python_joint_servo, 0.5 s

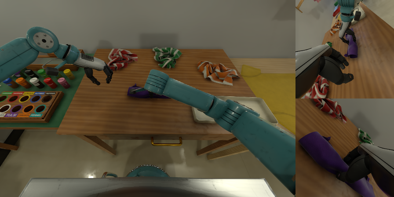R joints 61 13 -67 103 16 -97 70, 520 -20 836, 1 -1 -100, 100 -5 1, 20, tips 15 27 124, 21 61 126, 4 63 126. L joints 79 55 -64 102 97 -67 -29, 510 203 934, 0 0 -100, -35 94 0, 26, tips 15 -26 125, 21 -68 125, 4 -67 125. Torso joints 248. Base. Head 0 55. Camera 164 0 1292, 57 0 -82, 0 -100 0
right.servo_j([1.060, 0.235, -1.172, 1.791, 0.283, -1.691, 1.230])
right.gripper.move(0.020)
right.move_thumb(0.015, 0.027, 0.124)
right.move_index(0.021, 0.061, 0.126)
right.move_middle(0.004, 0.063, 0.126)
left.servo_j([1.371, 0.965, -1.122, 1.780, 1.687, -1.167, -0.498])
left.gripper.move(0.026)
left.move_thumb(0.015, -0.026, 0.125)
left.move_index(0.021, -0.068, 0.125)
left.move_middle(0.004, -0.067, 0.125)
torso.move(0.248)
base.move(0.000, 0.000, 0.000)
head.move(0.001, 0.959)

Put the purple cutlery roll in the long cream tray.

right.gripper.move(0.000)
right.move_thumb(0.015, 0.036, 0.124)
right.move_index(0.021, 0.047, 0.125)
right.move_middle(0.004, 0.052, 0.125)
left.move_middle(0.005, -0.068, 0.125)
